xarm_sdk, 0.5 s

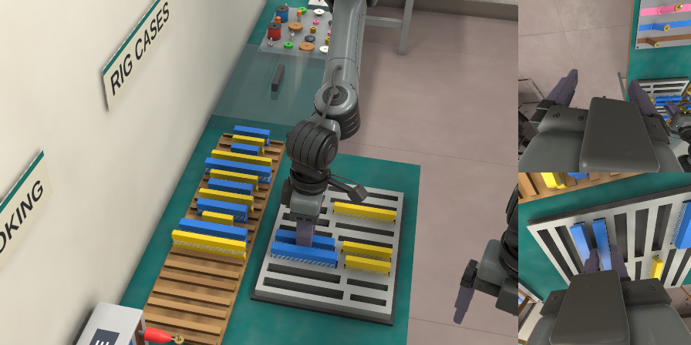R 262 -150 55, 0 0 -100, -96 -27 0, 24. L 449 209 228, 0 0 -100, 0 -100 0, 94. Base. Camera 1081 187 953, -67 -36 -65, -48 88 1
right.set_servo_cartesian([262.4, -150.4, 54.7, 180.0, 0.1, -74.5])
right.set_gripper_position(218)
left.set_servo_cartesian([448.5, 209.0, 228.0, -180.0, 0.0, 0.0])
left.set_gripper_position(850)
base.move(0.0, 0.0, 0.0)

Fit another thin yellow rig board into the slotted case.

right.set_servo_cartesian([299.3, -216.5, 87.8, 180.0, 0.0, -74.5])
right.set_gripper_position(185)
left.set_servo_cartesian([448.5, 208.8, 228.0, -180.0, 0.0, 0.0])
base.move(0.2, -0.1, 0.0)
